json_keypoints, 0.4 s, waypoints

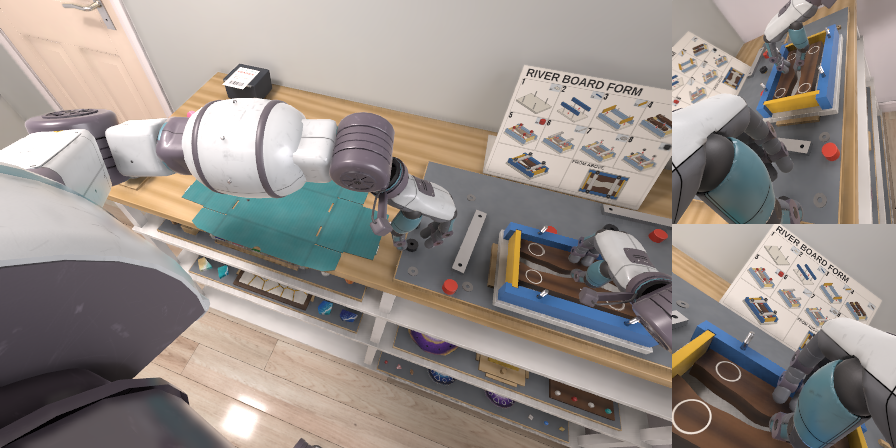R 657 -203 74, 29 7 -95, 93 21 30, 12, tips 21 44 152, 30 76 155, 5 76 154. L 481 100 146, 0 0 -100, -71 70 0, 33, tips 21 -32 153, 30 -85 155, 6 -85 154. Base. Camera 109 40 674, 49 32 -81, 55 -84 0
{"right": {"points": [622.2, -211.2, 188.1, 642.4, -206.5, 68.9, 671.8, -199.7, 78.3], "thumb": [21.5, 43.8, 152.3], "index": [29.9, 75.5, 154.6], "middle": [5.3, 76.2, 154.2]}, "left": {"points": [480.4, 99.5, 266.0, 461.8, 118.6, 146.0, 499.5, 81.5, 145.9], "thumb": [21.4, -31.6, 153.2], "index": [30.0, -84.8, 154.7], "middle": [5.9, -84.9, 154.4]}, "base": [0.0, 0.0, 0.000]}

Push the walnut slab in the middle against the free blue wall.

{"right": {"points": [603.3, -215.0, 185.9, 620.3, -211.0, 65.6, 655.8, -202.9, 77.0], "thumb": [21.5, 37.0, 153.5], "index": [29.8, 75.2, 154.4], "middle": [5.2, 76.7, 154.4]}, "left": {"points": [480.4, 99.4, 266.1, 461.9, 118.5, 146.2, 499.5, 81.5, 146.1], "thumb": [21.4, -31.7, 153.2], "index": [30.0, -85.0, 154.7], "middle": [6.0, -85.4, 154.4]}, "base": [0.1, -0.1, 0.000]}
